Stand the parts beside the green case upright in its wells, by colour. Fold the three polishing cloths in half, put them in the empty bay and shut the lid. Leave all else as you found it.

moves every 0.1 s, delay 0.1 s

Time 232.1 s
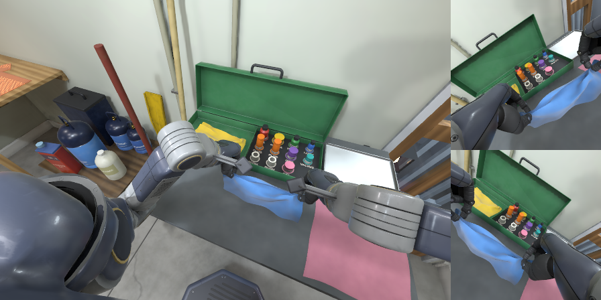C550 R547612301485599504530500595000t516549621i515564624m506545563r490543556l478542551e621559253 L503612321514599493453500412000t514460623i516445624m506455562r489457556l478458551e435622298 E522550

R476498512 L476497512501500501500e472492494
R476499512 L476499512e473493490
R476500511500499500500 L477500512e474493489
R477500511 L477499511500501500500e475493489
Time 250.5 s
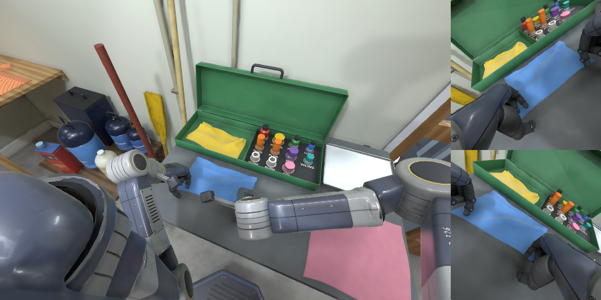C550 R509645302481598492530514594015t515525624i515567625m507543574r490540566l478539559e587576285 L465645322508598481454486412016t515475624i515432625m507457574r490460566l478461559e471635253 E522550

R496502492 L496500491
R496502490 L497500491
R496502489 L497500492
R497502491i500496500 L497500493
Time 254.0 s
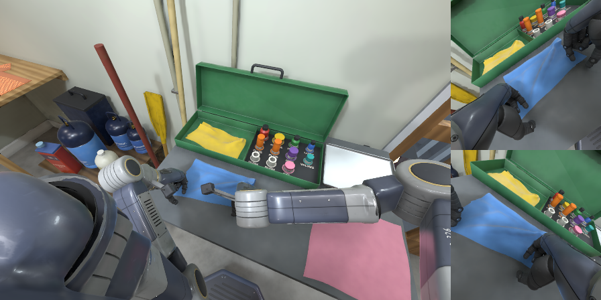C550 R509645308481598491530515594015t515525624i515567625m507543574r490540566l478539559e588576284 L463645317507598481454486412016t515475624i515432625m507457574r490460566l478461559e477633252 E522550

Ri500502501
R499502497
R498501495
R497501493i500502500 Li499499501
R497502492
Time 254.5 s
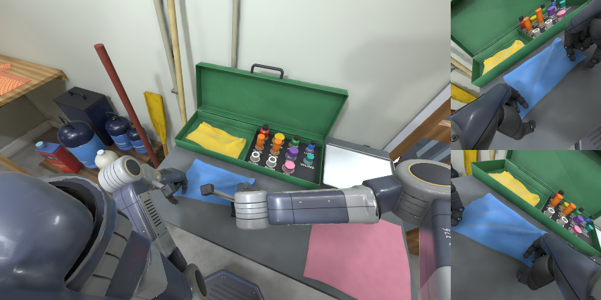C550 R509644306481598491530514594017t515525624i515571626m507543574r490540566l478539559e587577285 L463645317507598481454486412016t515475624i515432625m507457574r490460566l478461559e477633252 E522550

R497501491
R496501490i501496500 Li500498500
R496501491i501495499
R497501491i501494499
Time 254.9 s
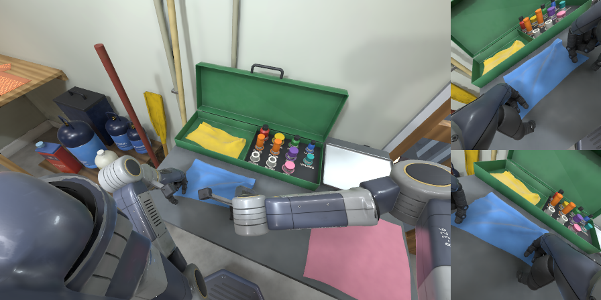C550 R507644304481598491530515594018t515525624i515571626m507543574r490540566l478539559e586578285 L463645317508598481454486412016t515475624i515432626m507457574r490460566l478461559e477633252 E522550

R497501492i500495499
R497500493i500496500
R497501493
R498501493 Li500498500
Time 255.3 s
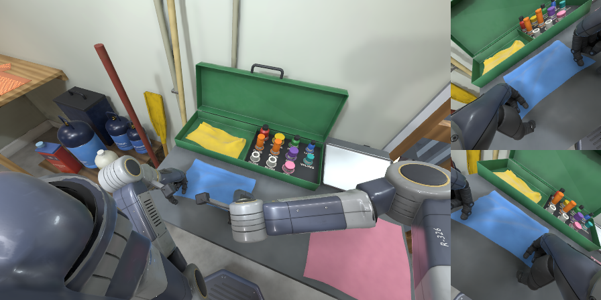C550 R506645301481598491530515594016t515525624i515568625m507543574r490540566l478539559e585579285 L463645317508598481454486412016t515475624i515432626m507457574r490460566l478461559e477633252 E522550

R497502491
R497502491
R497502492i500497499 Li499498500
hold
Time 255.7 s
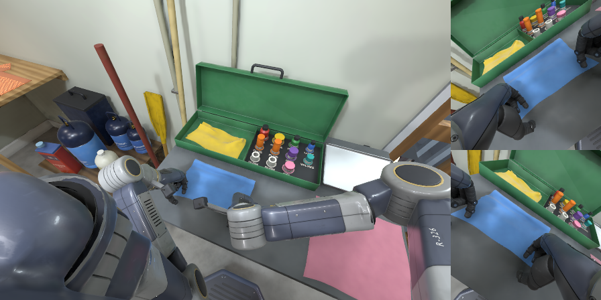C550 R505645299481598491530514594017t515525624i515569626m507543574r490540566l478539559e584579286 L463645317507598481454486412016t515475624i515432625m507457574r490460566l478461559e477633252 E522550

Ri500496499
hold
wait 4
R500500498 L500498499i500498501
R501498498 L500496499e490502499
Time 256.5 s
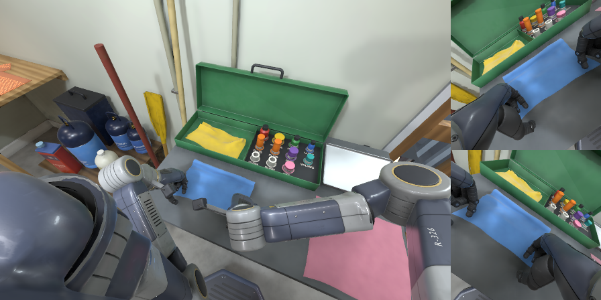C550 R505645298481598491530515594016t515525624i515568625m507543574r490540566l478539559e584580286 L463644317508598480454486412017t515475624i515431625m507457574r490460566l478461559e477634252 E522550

R502494500 L500493500i500500501e482504499
R502490503i500500501 L501490501i500502500e476505501
R504491507i500502500 L503491505i500502499e470505503
R506494511501500500500i500502500 L505494510e465505504
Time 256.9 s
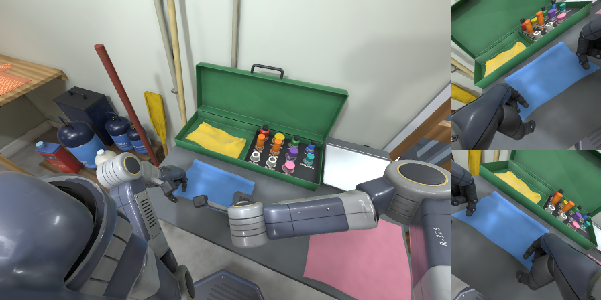C550 R506642300481598490530515594015t515525624i515567625m507543574r490540566l478539559e585578285 L463641319507598481454486412016t515475624i515431626m507457574r490460566l478461559e467636253 E522550

R507497515 L507498514
R507500515 L507500514
R505504510 L504503509
R502506504 L502507504
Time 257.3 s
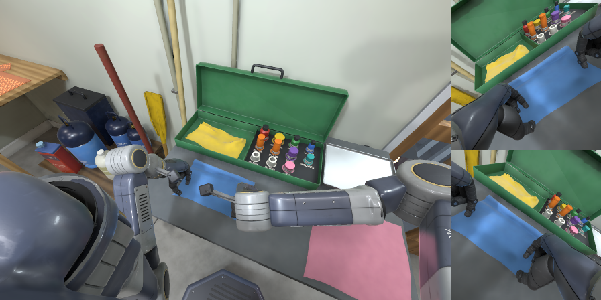C550 R509642306481598491530515594016t515525624i515568625m507543574r490540566l478539559e588577284 L466641324507598480454486412016t515475624i515432625m507457574r490460566l478461559e455636255 E522550

R501506500 L501506501
R501504499e500499500 L500504499
R500502499
hold
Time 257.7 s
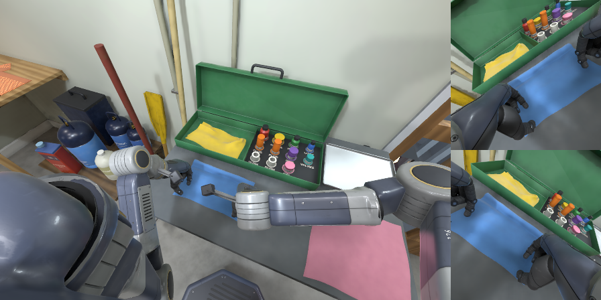C550 R509644307481598491530514594016t515525624i515568625m507543574r490540566l478539559e588577284 L466644325508598480454486412016t515475624i515432625m507457574r490460566l478461559e458636254 E522550

hold
hold
hold
R500501499 L500501498
R500502499
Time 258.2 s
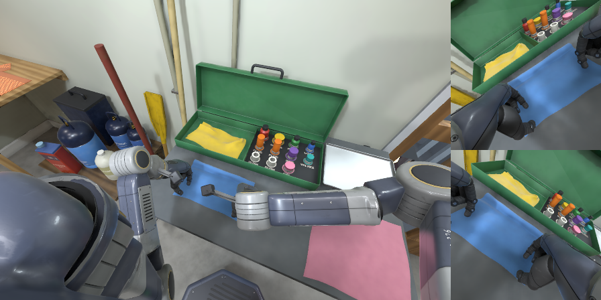C550 R509644307481598491530514594016t515525624i515568625m507543574r490540566l478539559e588577284 L466644325507598481454486412016t515475624i515432625m507457574r490460566l478461559e459636253 E522550

R500502498 L501501499
L501502499
R499501499
R499502499 L500501498
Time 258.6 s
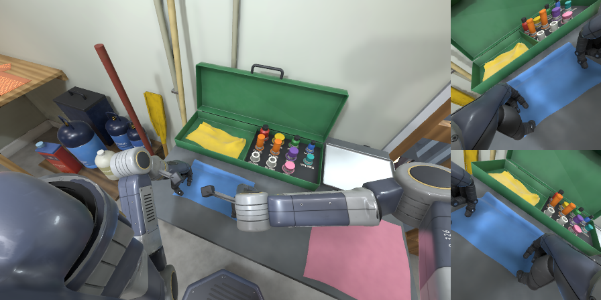C550 R509645306481598491530514594016t515525624i515568625m507543574r490540566l478539559e588578284 L466645325508598481454486412016t515475624i515432625m507457574r490460566l478461559e461636253 E522550

L500502498
Ri500501501
L500502499
hold
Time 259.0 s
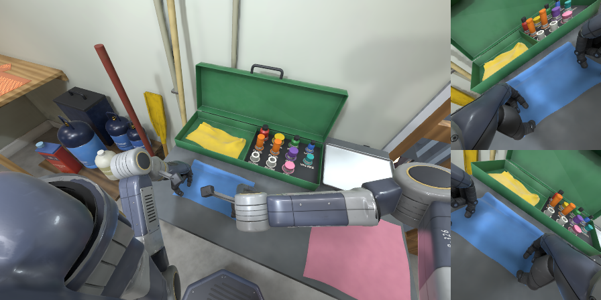C550 R509645307481598492530514594016t515525624i515567625m507543574r490540566l478539559e588578284 L466645325508598481454486412016t515475624i515432625m507457574r490460566l478461559e462636253 E522550

Ri500502500
R499502497 L499501496i500499501
R497502493 L498501493
R496501490 L496501491
